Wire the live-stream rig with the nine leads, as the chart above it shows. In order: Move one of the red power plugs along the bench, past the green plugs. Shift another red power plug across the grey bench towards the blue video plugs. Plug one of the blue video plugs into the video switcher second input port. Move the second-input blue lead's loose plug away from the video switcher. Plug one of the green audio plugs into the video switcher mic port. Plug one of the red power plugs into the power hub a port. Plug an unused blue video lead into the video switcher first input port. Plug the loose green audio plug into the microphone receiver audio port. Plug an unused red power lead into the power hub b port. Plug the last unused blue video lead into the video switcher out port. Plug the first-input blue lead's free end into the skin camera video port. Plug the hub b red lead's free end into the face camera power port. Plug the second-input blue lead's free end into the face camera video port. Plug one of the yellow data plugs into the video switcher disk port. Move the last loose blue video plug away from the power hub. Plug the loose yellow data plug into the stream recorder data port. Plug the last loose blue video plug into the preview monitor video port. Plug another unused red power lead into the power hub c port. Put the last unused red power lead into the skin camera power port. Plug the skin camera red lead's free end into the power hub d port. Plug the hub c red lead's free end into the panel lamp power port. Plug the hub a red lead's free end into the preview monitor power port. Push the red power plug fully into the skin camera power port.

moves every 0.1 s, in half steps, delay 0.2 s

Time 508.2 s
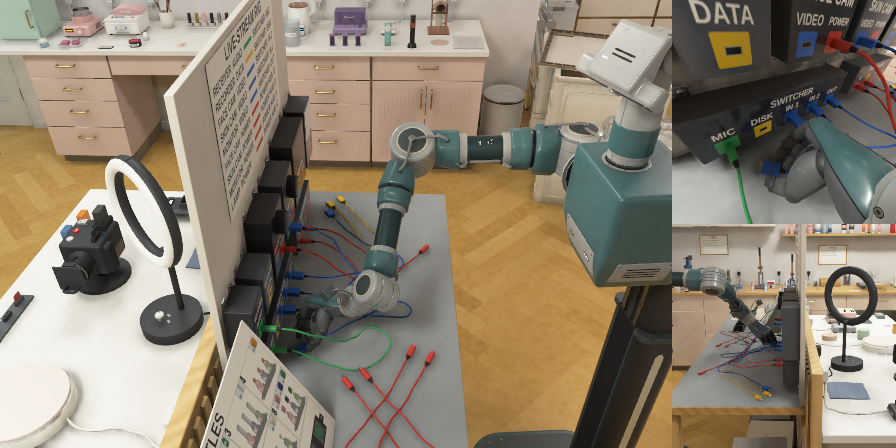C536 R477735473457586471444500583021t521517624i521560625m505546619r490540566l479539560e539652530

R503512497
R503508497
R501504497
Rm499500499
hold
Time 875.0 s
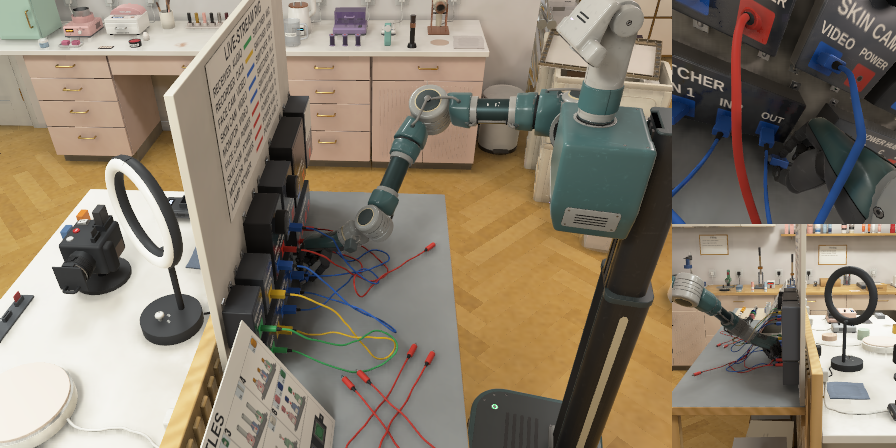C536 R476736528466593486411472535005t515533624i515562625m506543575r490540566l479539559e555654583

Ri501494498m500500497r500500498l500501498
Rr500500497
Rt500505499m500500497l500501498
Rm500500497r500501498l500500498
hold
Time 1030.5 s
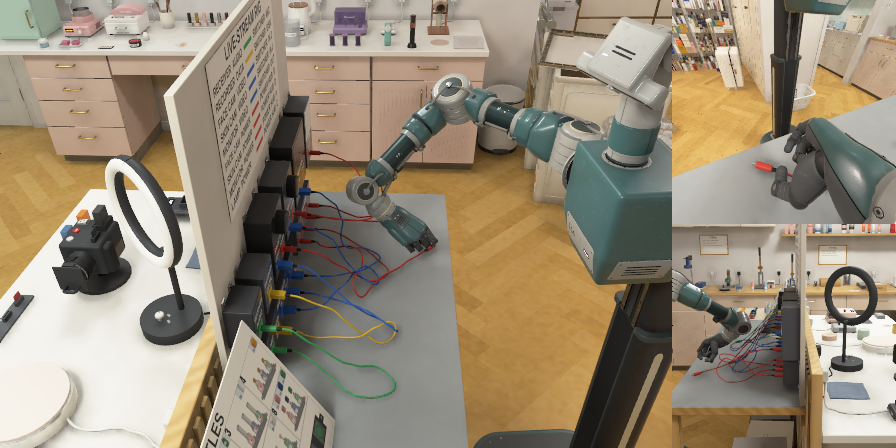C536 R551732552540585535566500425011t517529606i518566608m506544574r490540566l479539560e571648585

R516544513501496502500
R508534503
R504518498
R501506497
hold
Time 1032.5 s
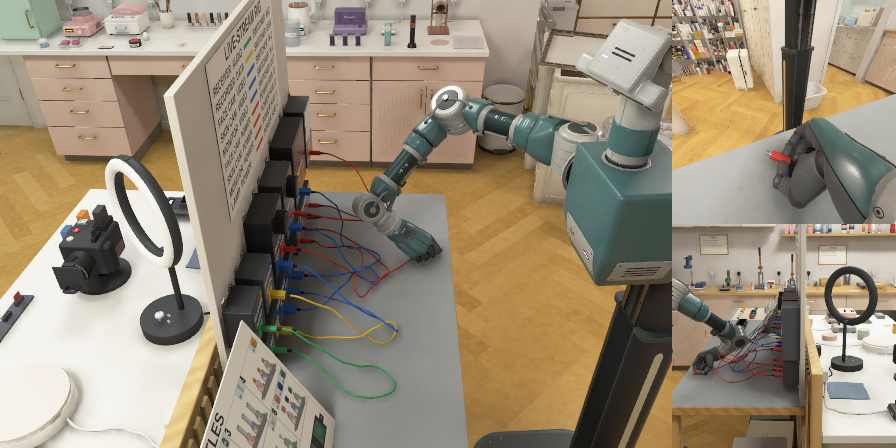C536 R555742557542581541570500428000t518535606i519557608m506544570r490540562l479539556e570655585

R501470497t501513492i503486491m500500497l500500498
R503460497t501512493i503487492m500500497r500501497l500501498
R504470498m500500497l500501498
Rt501513493r500501498
hold
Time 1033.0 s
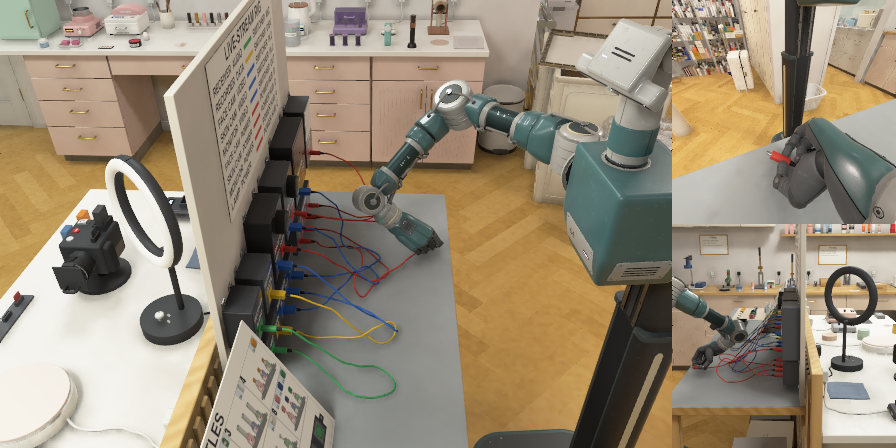C536 R556736557542581541569500428000t518535606i518557608m507544565r490540558l479540553e572652586

R501500497m500501499r499501499l500501499
hold
hold
Rr500502499l500501500
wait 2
R504476505500498500500
R507454517498492501500
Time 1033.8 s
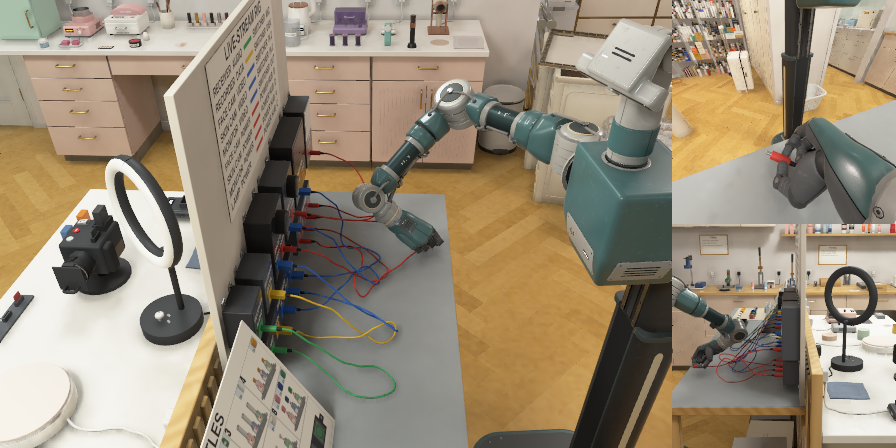C536 R556735557542581541569500428000t518535606i518557608m507545563r490543556l478542551e573652587

R515448546497482503500
R521454571497472503500
R516462576497466503500e546480527
R505466565497462503500t502516491i504484490e530482516
R491472545496462502500t502518488i504482487e514486507
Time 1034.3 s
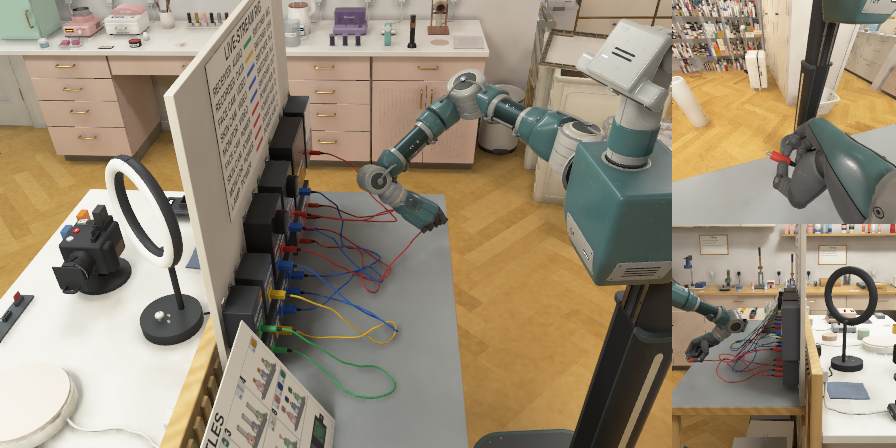C536 R558725568534583544580500440000t518535606i518557608m507545563r490543556l478542551e580648592

R480476530496462502500t503521486i505480485e497490497
R472478522496462502500m500501499e491488495
R469478519498462501500t502516490i504484489m500501498r500501499l500500499
R471478519498462501500t501512493i503487492
R471480519496462502500r500500499
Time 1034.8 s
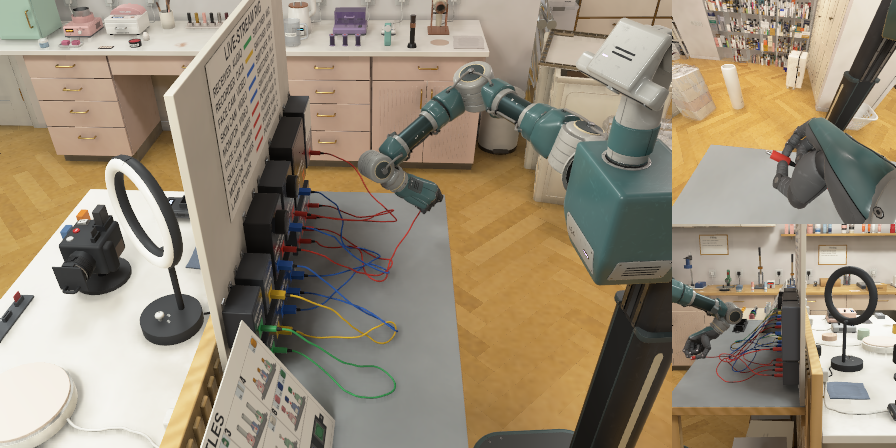C536 R553718579515586550596500471000t518536606i518557608m507545563r490543556l478542551e584644594

R471478519496462500500m500500501
R470478517497462499500
R469478515498462501500
R470480512498462501500
R471480508498462501500
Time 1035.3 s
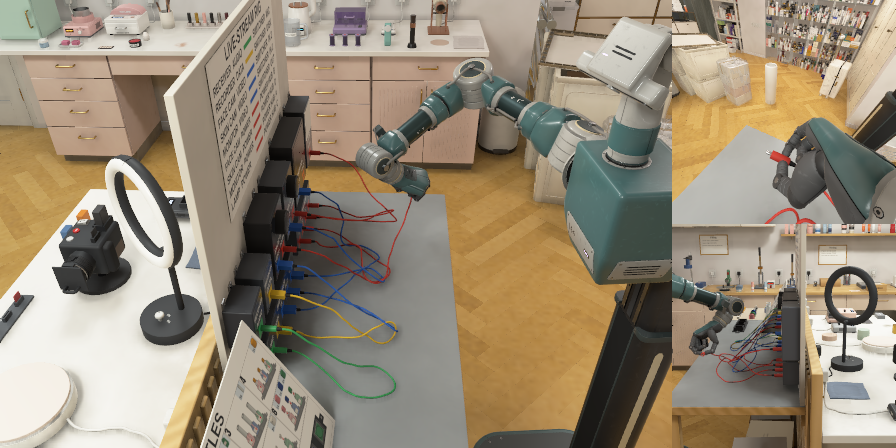C536 R543713585497587549600500506001t518535606i518557608m507546562r490543555l478542550e583641593

R468480502498462501500
R468480496498462501500
R467480494500462500500
R469480493500462500500
R470480495500462500500e504486500
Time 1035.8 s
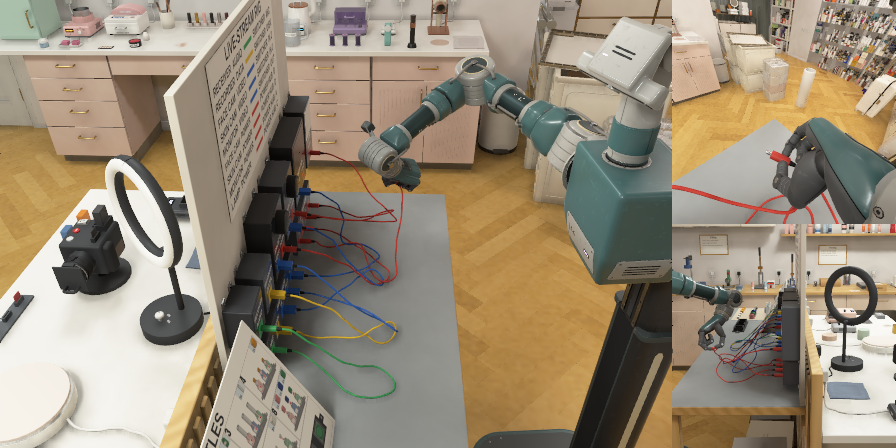C536 R534708586481588543592501540001t518535606i518557608m507546562r490543555l478542550e584639593

R470480495500462500500
R467480494500462500500
R467480494500462500500
R468480496500462500500
R468480496500462500500
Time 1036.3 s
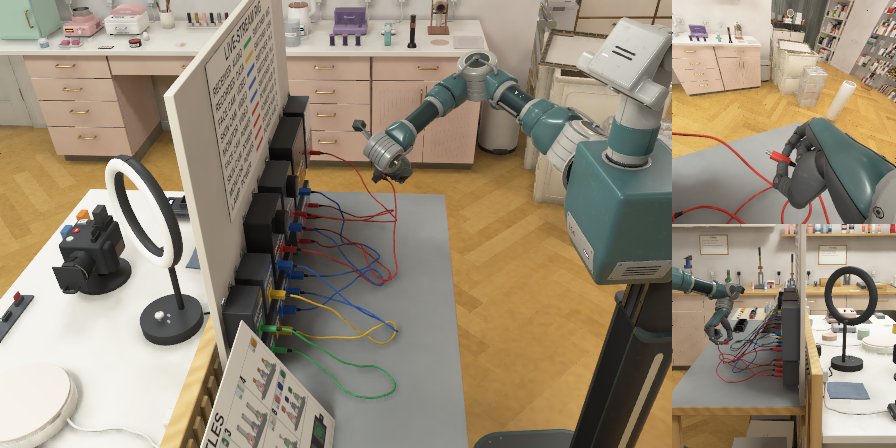C536 R524703584467588534572500570001t518535606i518557608m507546562r490543555l478542550e584636593

R467478494500462500500
R463466494500462500500
R459456495501462502500
R455450495502462504500
R450456495502462504500
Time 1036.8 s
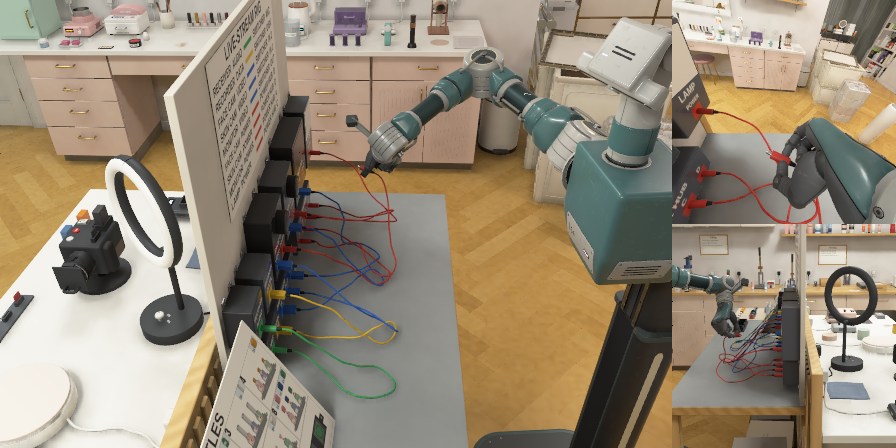C536 R515697583459589522546500589001t518535606i518557608m507546562r490543555l478542550e588635594

R448490494500462504500
R446526496500466504500
R444548500501476502500t501516491i503484490r500500501l501500501
R438548502t501518488i504482487e459520485
R440536501t502521487i505480485e456522482
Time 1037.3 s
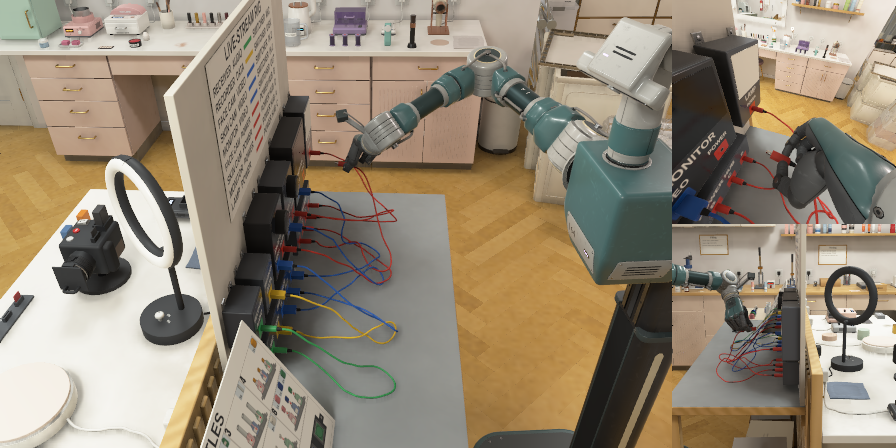C536 R499694582451587506512500599001t518535606i518557608m507546562r490543555l478542550e590635595

R453522502t503523484i505478482
R474506500t503525482i506476480
hold
Rt502521486i505479484m500500499r499501499l500500499
R504498498500498500500t502517489i504482487m500500498r499501498l500501498
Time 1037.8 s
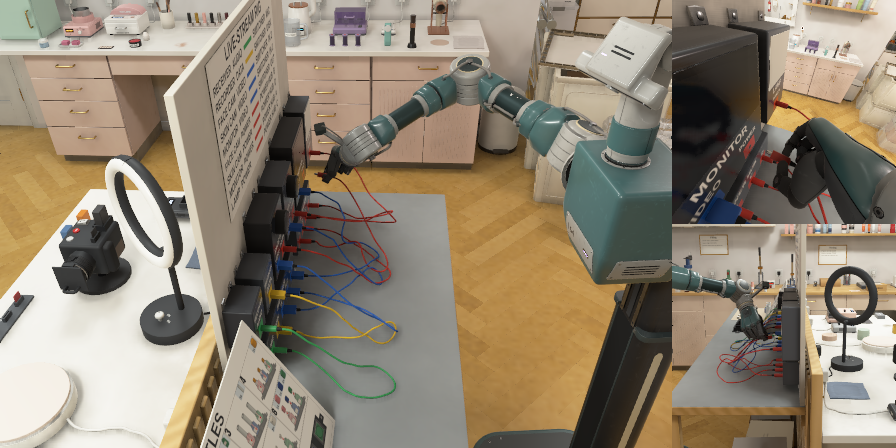C536 R487700582451587505509500600001t518536606i518557608m507546562r490543556l478542551e580638591

Rt501513492i503486491
Rt501512493m500500499l500501500
R499500498m500500501r500499500l500499501
R488504503499496492500
R475508508499492481500
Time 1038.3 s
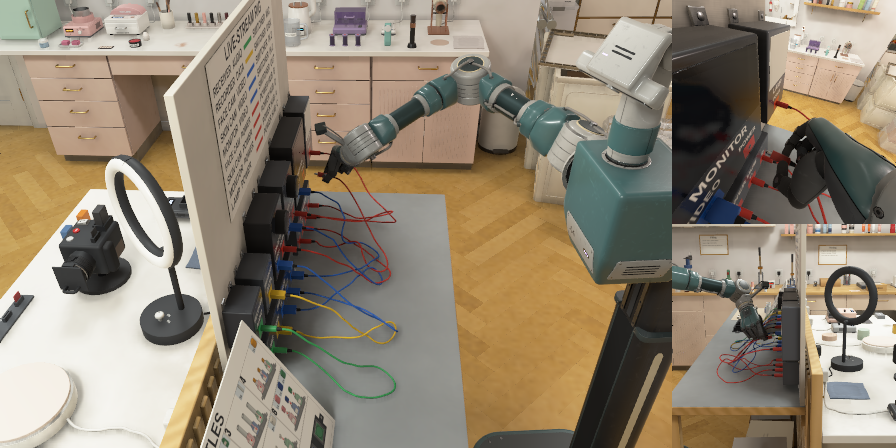C536 R487700582451587504508500600001t518535606i519557608m507546561r489544554l478543549e580638591

R471506508498494486500
R475500502
R485498500
R491496499
R495494498
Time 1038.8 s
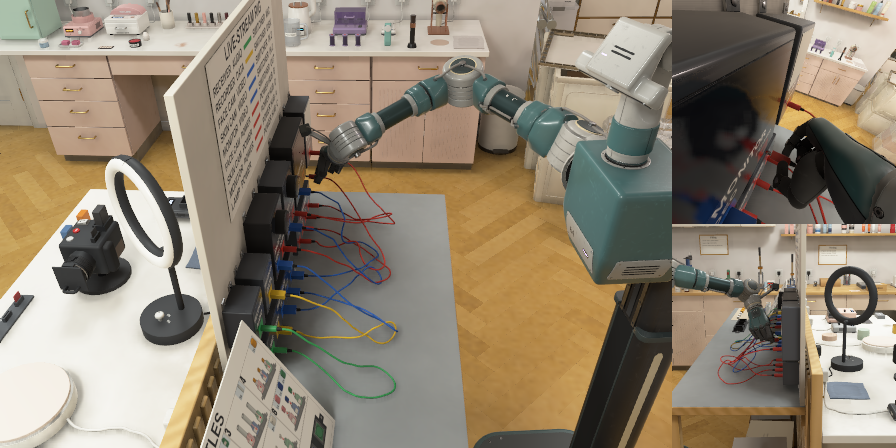C536 R481702584459591501505501600001t518535606i519557608m507546562r490543555l477542550e575637588

R496492495
R498492494t501514492m500499501r500500501l501500501
R496492495t502517489i504483488
R491492493502498504500t502520488i504481486
R488494492501498508500t503522485i505479483
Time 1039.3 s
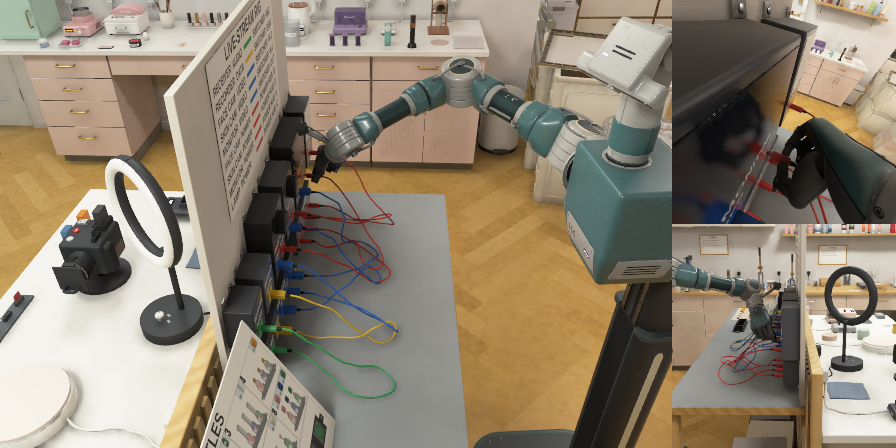C536 R480701584459591502505500600001t518535606i519557608m507545562r490543555l478542550e574637586

Rt504524483i506477481
R491494495500500504500t504526480i506475478
Rt504526481
hold
hold
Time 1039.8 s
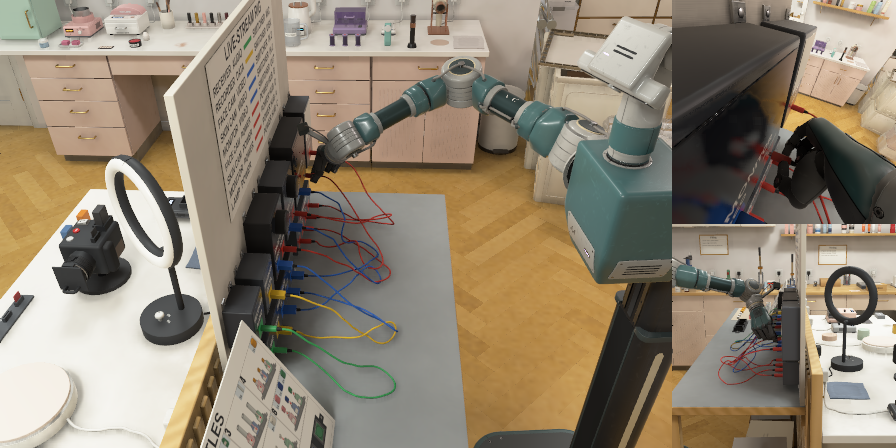C536 R479701584456590502505500600000t517536606i518557608m507545563r490543556l478542551e573637586

R488494492500498506500
R485492491500498511500
R481492491500498511500
R478492488501498508500
R476492488500498506500
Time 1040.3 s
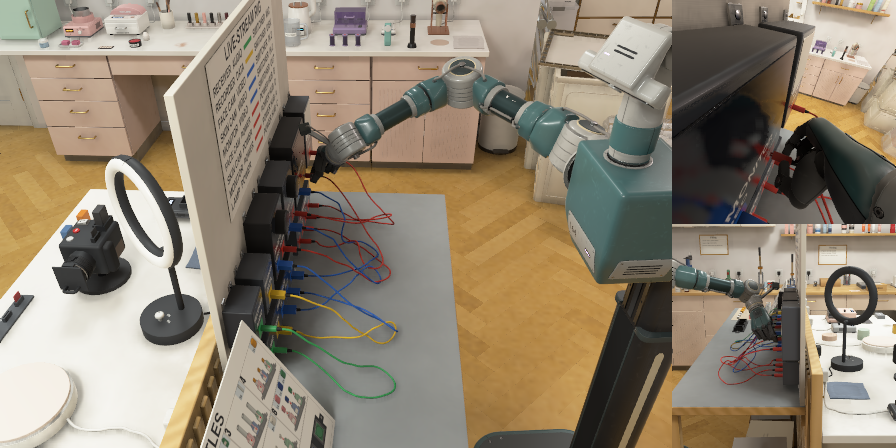C536 R478701584453588502505501600000t516537605i518558608m507545563r490543556l478542551e574638586

R478494488
R480492489
hold
hold
R491496495t503513492i503484491
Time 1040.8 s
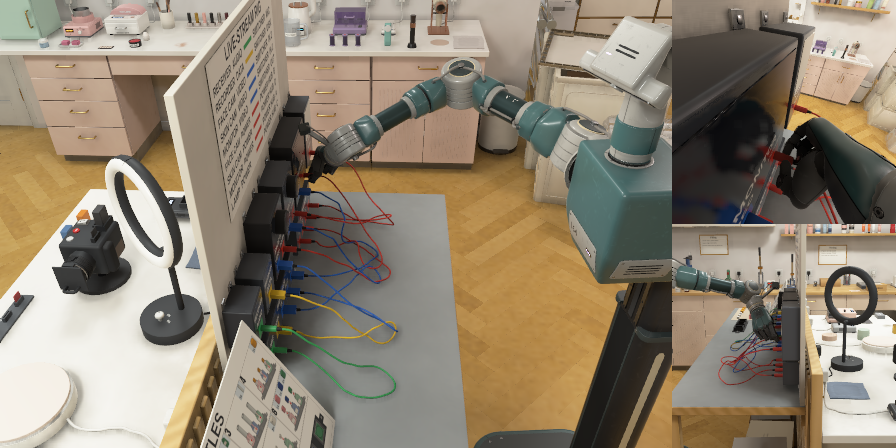C536 R476701584451587502506501600000t515538605i518559609m507545563r490543556l478542551e573638586

R501498497t501500500i500499500
R503498497t500499500i500501500
R503494497t499498500i499501500
R514476496t500498500i500501500
R532452493t500497500i500501499
R559438491t501492502i499507499m500499504r500498503l500499503
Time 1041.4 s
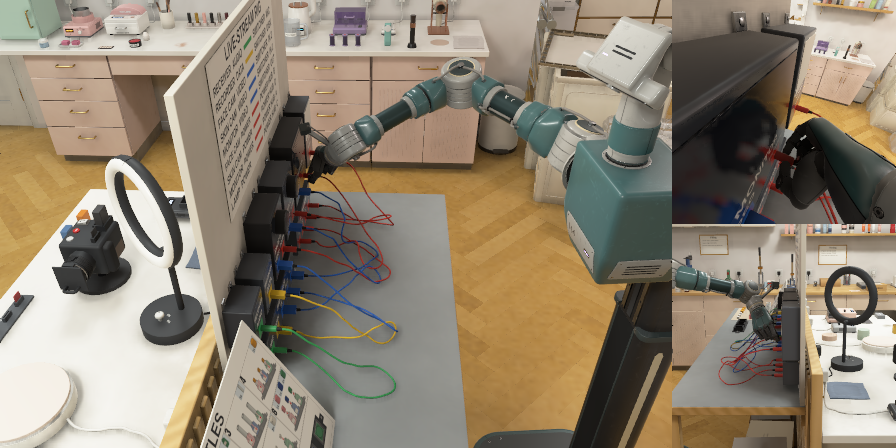C536 R476701583450586502504501600002t515536605i518561609m507545563r490543556l478542551e574638587

R577440483t501491501m500498507r500497504e556488531
R572462455501502502500m500499509r500498506l501498506e536488518
R558484426502502504500t502497500l501499503
R546498407502502504500m500501505l500500503
R543502400502502504500i500500499r500500502l500500502
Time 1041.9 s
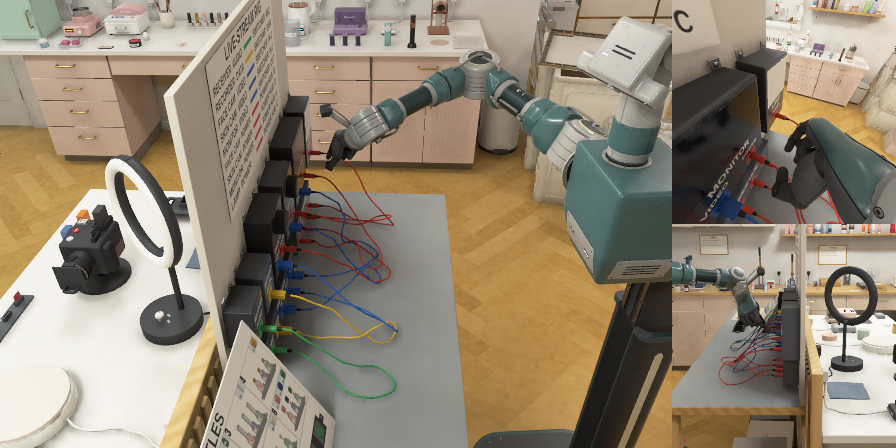C536 R491688579449586502505501600013t516527606i517568608m507543569r490540560l478540554e585635593

R543502400500504504500r500500502
R543500400500504504500r500500502e458486472
R539500406500502504500r500500502l501500501e456482468
R536502416
R532508430501502502500
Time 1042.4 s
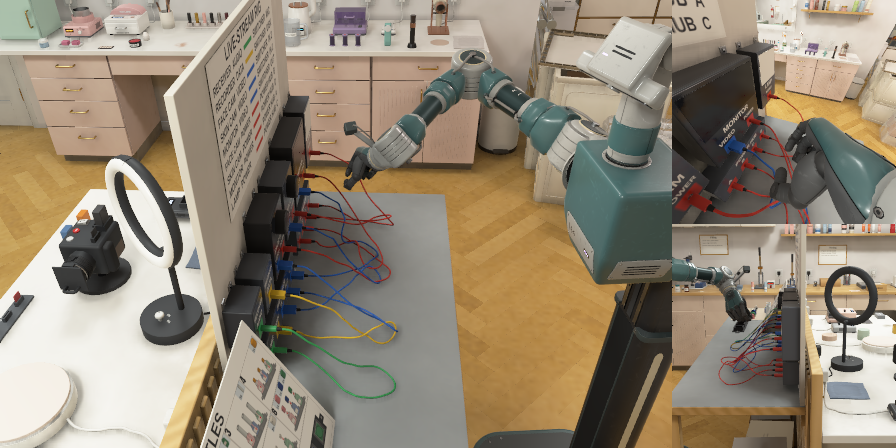C536 R502688554445584504507500600015t517526606i517568607m507544574r490540564l478540558e578633588

R523510447501502502500r500500501l500499501
R513508469
hold
hold
hold
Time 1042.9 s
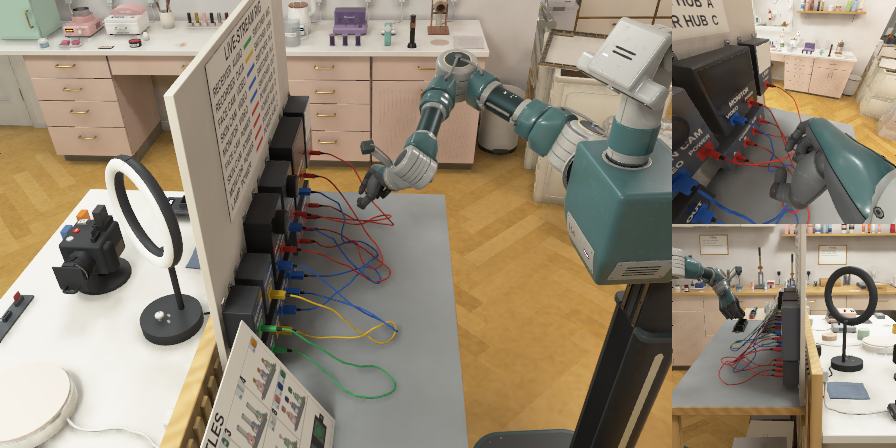C536 R509690539444582505509500600015t517526606i517568607m507544574r490540566l479539559e568631581

R489492500490502502500t500502500i500498500
R477486503480504504500t500504499i501496499m500500499r500500499l501500499
R469490509474504504500t500501500i500498500m499500500r501500500l501500500
R463496511469504504500t501505498i501495498m500500499r500500499l500500499
R459498511466504506500t500499501i500501501m500500501r500500501l500500501
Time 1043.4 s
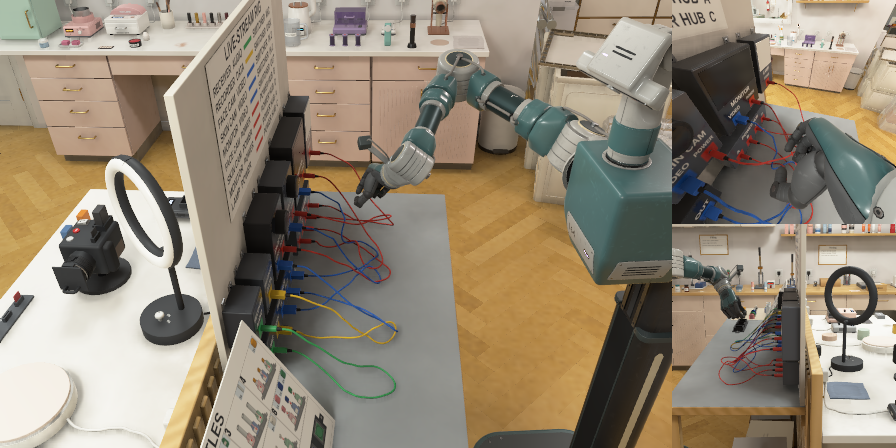C536 R506689539443582500510507599012t517528606i517566607m507544574r490540566l478539559e570631582

R458500509466504506500
R459504511466506508500
R458508509466506508500
R457522505470504506500
R452534500478502505500
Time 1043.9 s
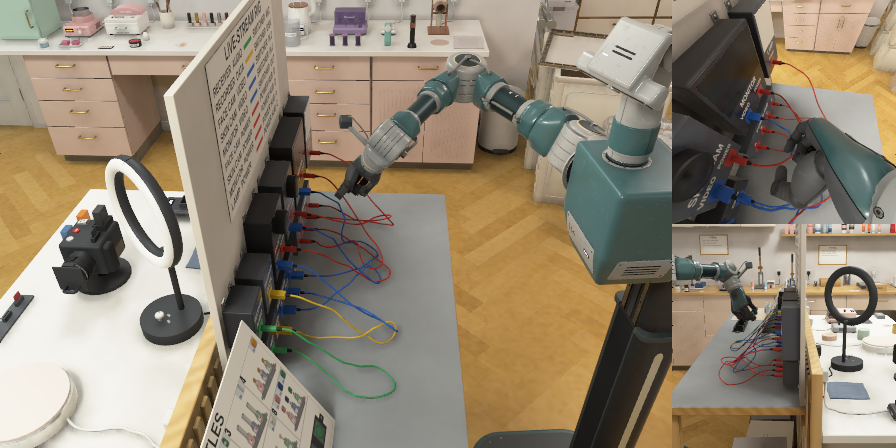C536 R495688541439576478513537592011t517528606i518566608m506544574r490540566l479539560e575635587

R454534493488502503500
R459526489
R476512490e481500486
Re493496494
R504496498
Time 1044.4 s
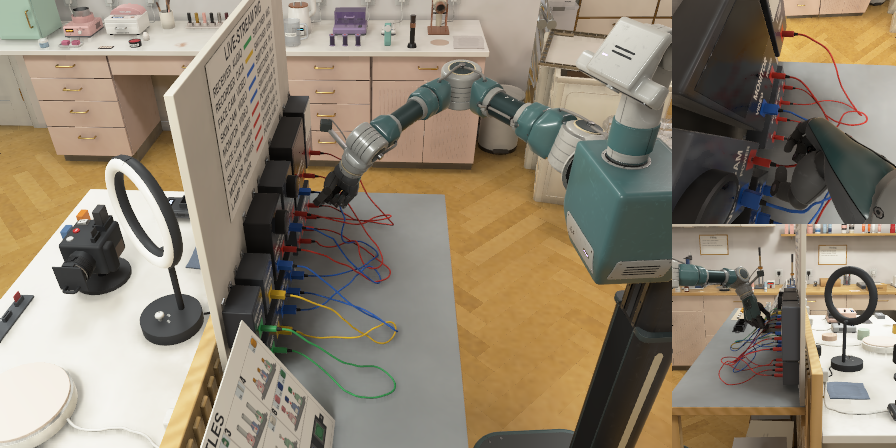C536 R482696540436569467514553584012t517528607i518566608m506544574r490540567l479539560e572639586

hold
R499500498
R483508496
R469516493
R469522489
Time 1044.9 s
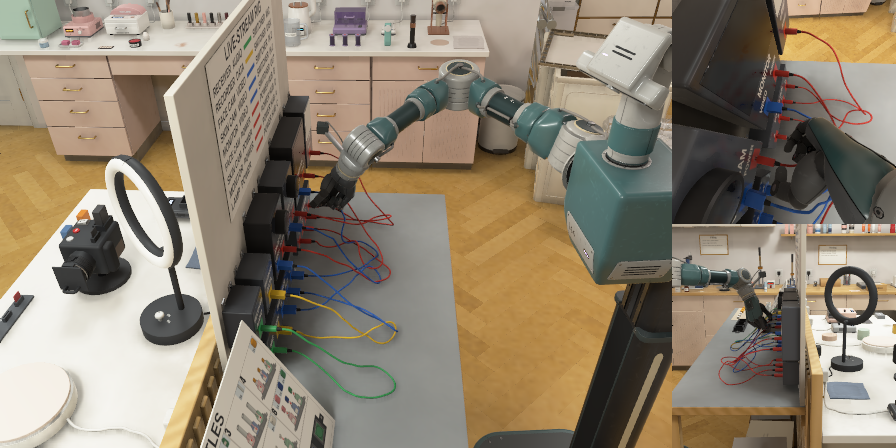C536 R481696540436569468514552584012t517528607i518566608m506544574r490540567l479539560e571639585

R479520487
R492512490
hold
Rr500500499
hold
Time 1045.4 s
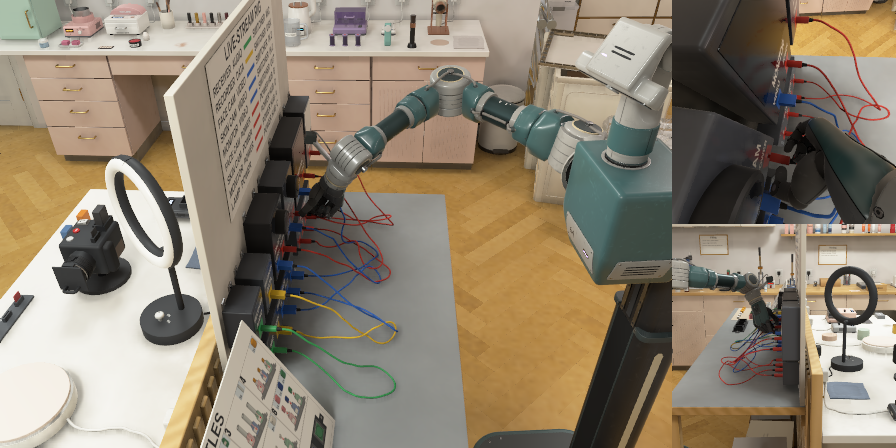C536 R474701538436570468514552584012t517528607i518566608m506544574r490540567l479539560e566640581

Rt500503500i500497500
Rt500505500i500495500
Ri500495500
Ri500495500
Ri501495500
Rt500501500i501495500
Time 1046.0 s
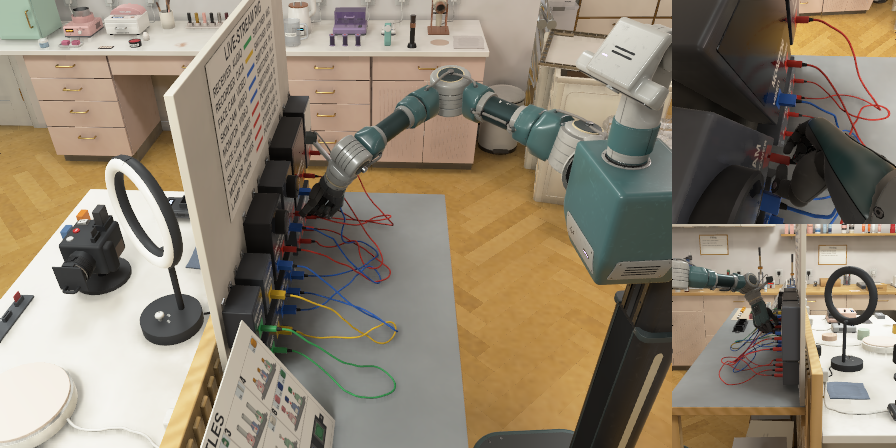C536 R474701538436569468514552584006t517532607i518562608m506544574r490540566l479539560e566640581

Rt500502500i500497500
Rt500503500i500500499
Rt501505497i501494496m500500499l500500499
Rt502516490i504483489m500500497r500500498l501500498
Rt504524483i506476482r500500497l501500497
Rt504526481i506474480m500500497r500500497
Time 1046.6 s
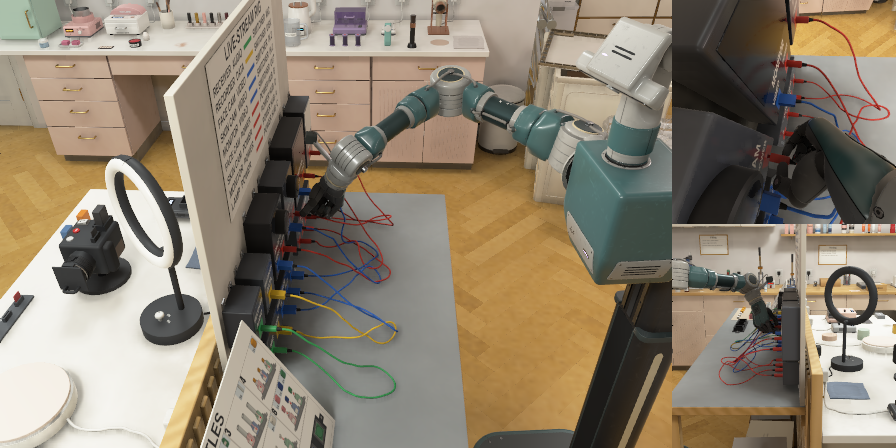C536 R474701538436569468514552584002t517534607i518559608m506544574r490540566l479539560e566640581

Rt503524484i505477483m500500497r500500497l501500497
Rt503520487i505480486m500500497r500500497
Rt502516490i504482489m500500497l501500497
Rt501513492i503485491m500500497r500500497
Rt502516490i504483489m500500497l500500498
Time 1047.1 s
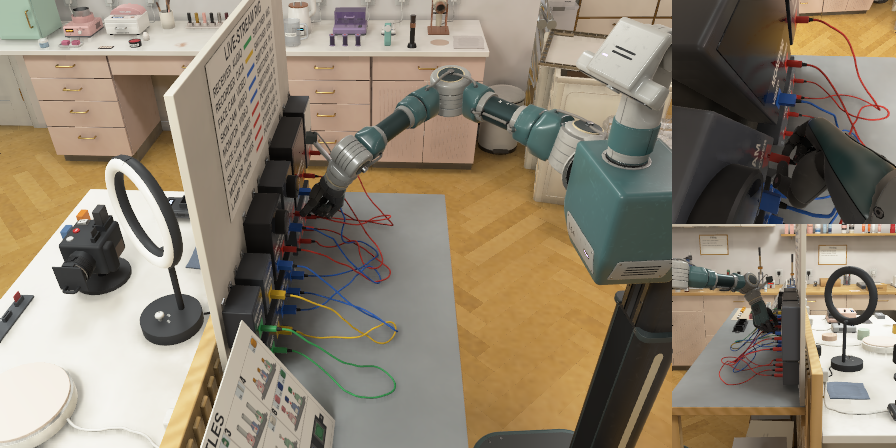C536 R474701538436569468514552584000t518535607i518557608m507544569r490540561l479539556e566640581

Rt501514492i503485491m500500497r500501497l500500498
Rm500500497l500501498
Rm500500497
Rt502517490i504483489m500501498r499501499l500501499
Rt502521487i504479485l500501499
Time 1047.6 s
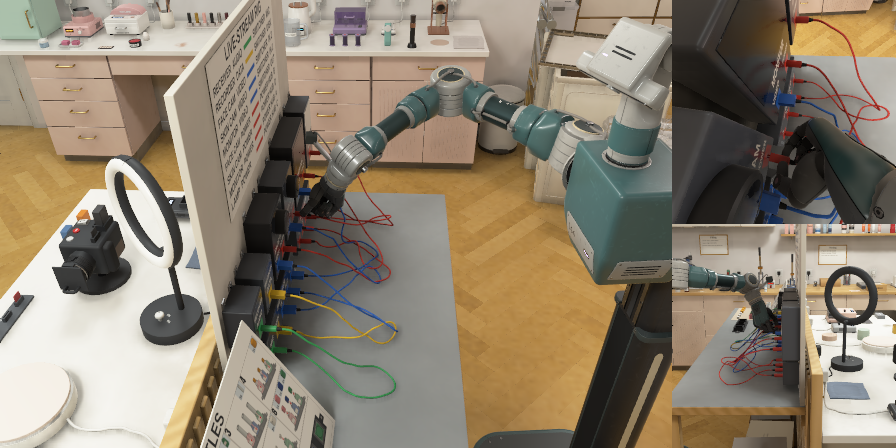C536 R474701538436569468514552584000t518535607i519557609m507544565r490540558l479539552e566640581

R497498497t503520487r500501499
R491496495t502516490i504483489m500501499r500501498l500501499
R487496495t502515491i503484489
R482496494t503518489i504481487r500502499l500501500
R481494495t504520488i505479485
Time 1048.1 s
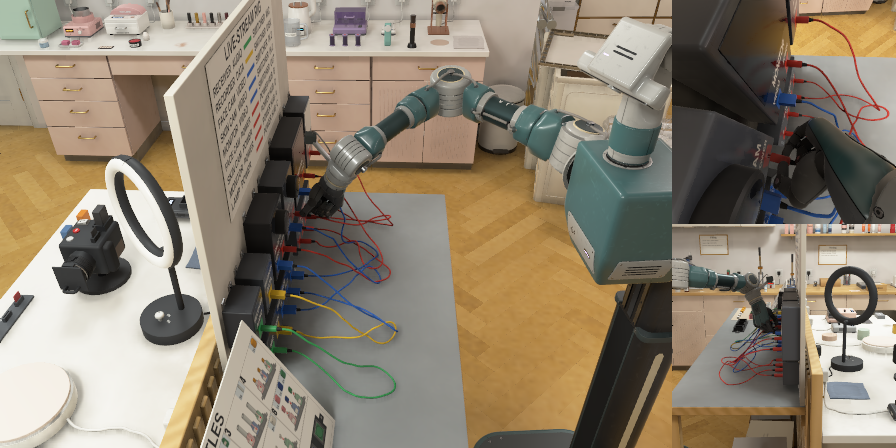C536 R474701538436570468515552584001t517535606i518557609m507545562r490542556l478541551e566640580

R479494496t505522486i505477482m500500501
R480494493t505525483i506475480
R482492492t506527481i507473478
R479490491
R475490491t506526481
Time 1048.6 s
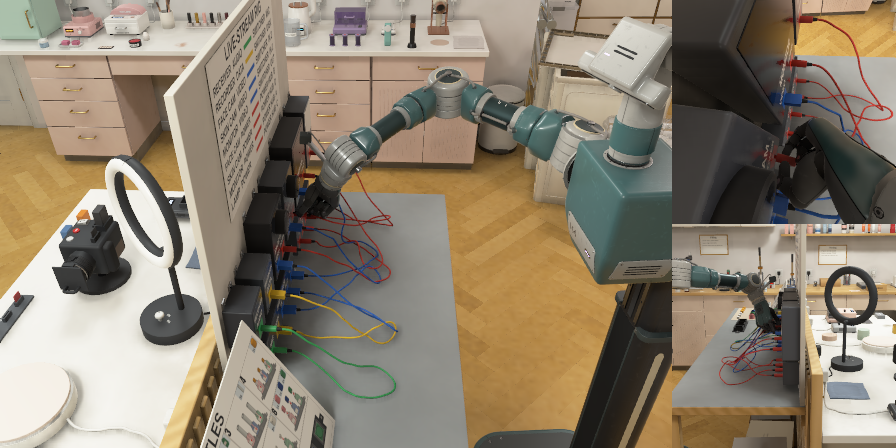C536 R472701538436570468515552584000t515536605i518557608m507546563r490543555l478542551e564641578

hold
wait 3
R481494495
R481496497t509525481i508468475
R480496498i508468474
R480498500
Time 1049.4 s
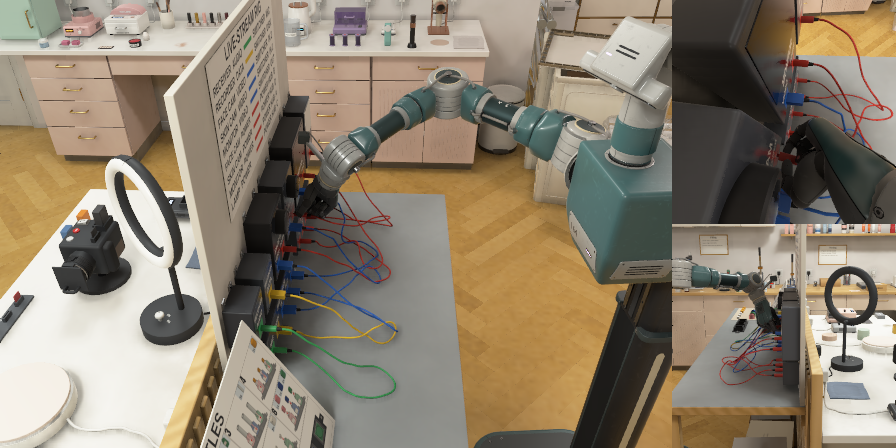C536 R471700538436570468515552584000t513539604i518560609m507546563r490543555l478542551e563641577

R480498500
R481498501
R481496501
R480494500
R480496498
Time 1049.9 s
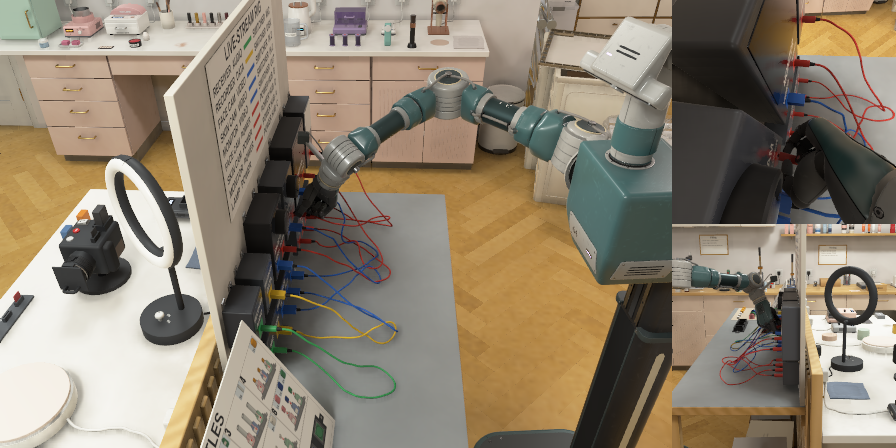C536 R470700538436570468515552584000t513539604i518560608m507546563r490543556l478542551e563641577

R481500495
hold
R480498498
R480496498
hold
hold
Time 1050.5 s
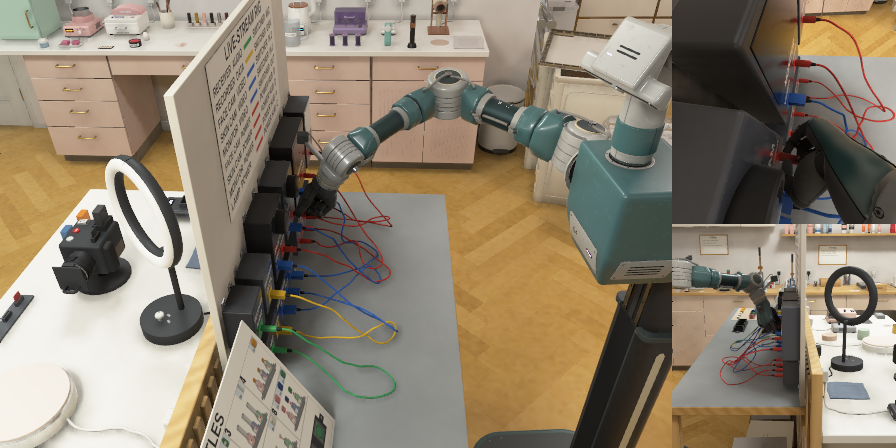C536 R470700538436570468515552584000t513539604i518560608m507546563r490543556l478542551e562641577

R480498500
hold
R478496500
R478494500
R478494498
R479496496
R479498496
R479500496
hold
R478498498
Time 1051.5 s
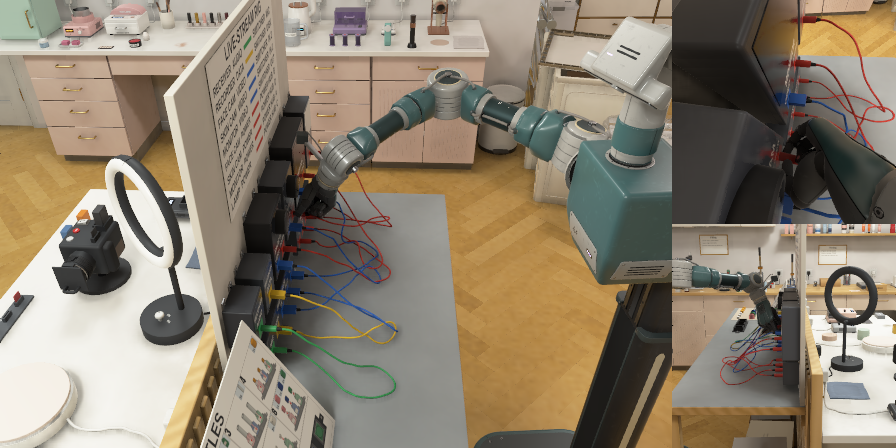C536 R470700538436570468515552584000t513539604i518560608m507546563r490543556l478542551e562641577

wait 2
R484498498
R491498499
R497500499
R502500499
R506500500
R508500499
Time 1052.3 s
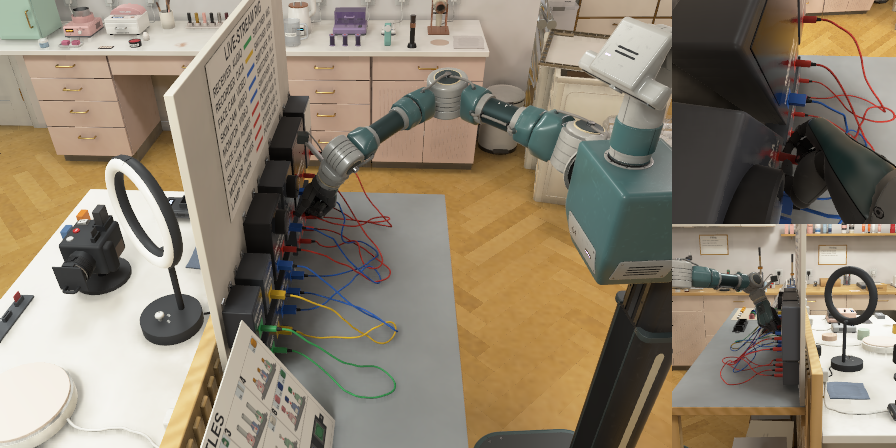C536 R470700538436570468514552584000t514539604i518560608m507546563r490543556l478542551e563641578

hold
hold
R504500498i507470477m500499500r499500500
R501500497t506519488i506476483m500499502r499499502l500499501
Rt504504498i502492495m500499506r500498506l500499503
R504496500t502491502i499505499m500499510r500499506l501497506
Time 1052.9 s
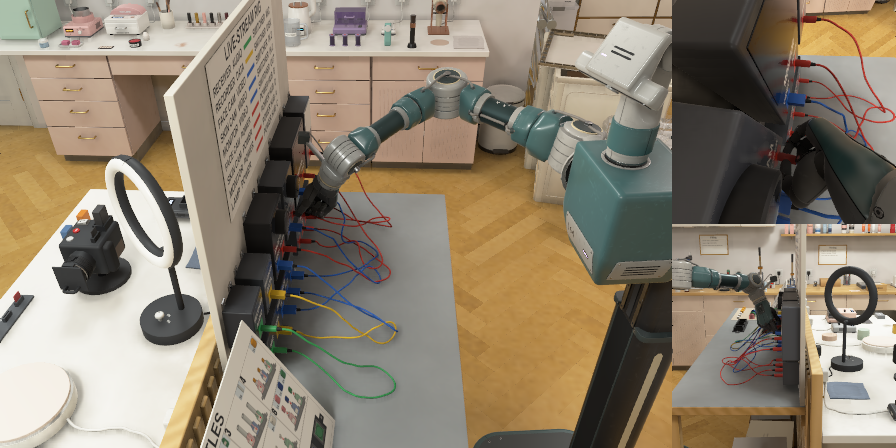C536 R470701538436570467514552584000t515539605i518560608m507545563r490543555l478542551e564641579

R518478506t503488503i499508500r500498509l501498507e513484510
R536458513504500500500t502488503i498509500m500500505r500499507e526480522
R561450507513500499500t501494500r500499504e532480526
R576454490518500497500t500499499i500501500m500500501l500500501e525480518
R566460455523498497500e493474488
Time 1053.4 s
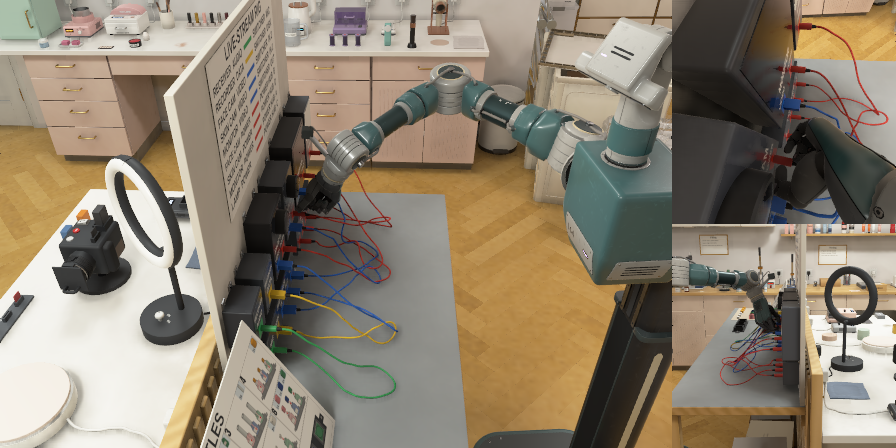C536 R474697540436570468514551585012t518528608i517566608m507544573r490540565l479539558e567638581

R547468424524496496500t499501499
R533482402524496494500
R529492397524496494500
R531496398522496495500
R532496400522496495500
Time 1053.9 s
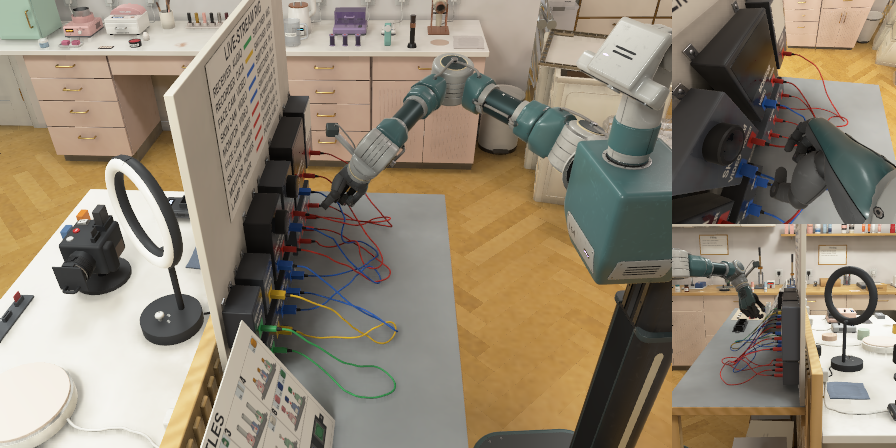C536 R489688528439577481513534593014t517527606i517567607m507544574r490540566l478539559e563632576

R532492400522496495500e448464400
R530490401523496497500e459438385
R529486408521496498500e472432382
R527488415518496497500e484442388
R523490430516496496500e492456404
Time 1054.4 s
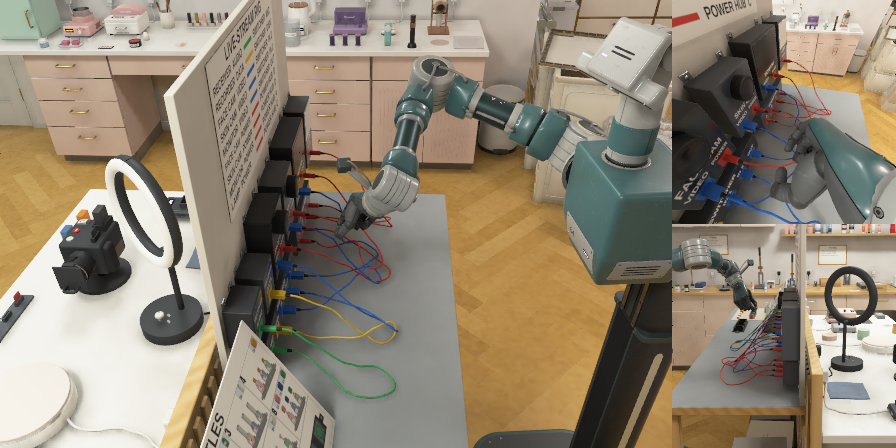C536 R497687502442581496511513599014t517527606i517567607m507544574r490540566l478539559e549623551

R519494447512498497500e500464422
R512496471e501482456
Re500494485
R502498499500500500500
hold
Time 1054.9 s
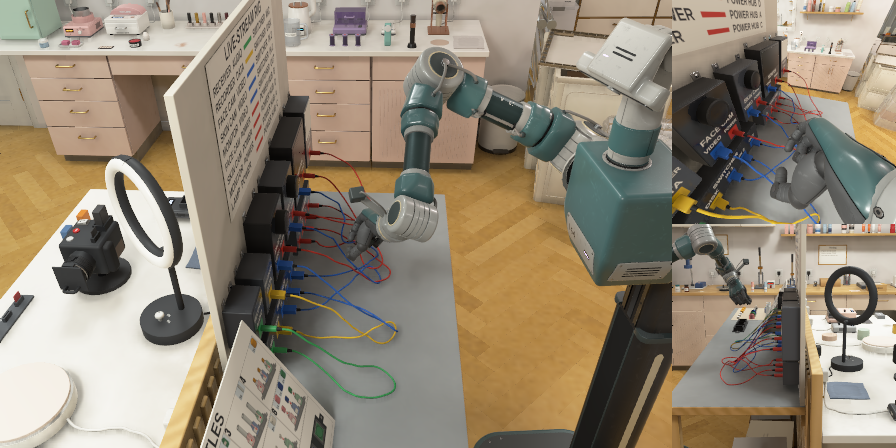C536 R502685487443582505509500600014t517527606i517567607m507544574r490540566l478539559e547611528

hold
hold
hold
R501500497
hold
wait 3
